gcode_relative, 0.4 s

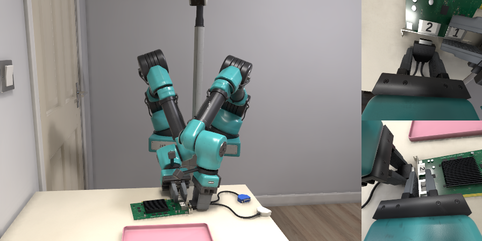R 760 5 26, 85 35 -40, 38 -93 0, 18. L 772 72 17, 7 -15 -99, -93 -38 0, 39. Camera 1699 111 486, -97 -11 -21, -12 99 2

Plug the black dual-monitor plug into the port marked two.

T1 G91 G1 X0.0 Y0.1 Z-7.0 A0.0 B0.0 C0.0 S0.0
T2 G91 G1 X1.0 Y-2.4 Z0.1 A0.0 B0.0 C0.0 S28.9
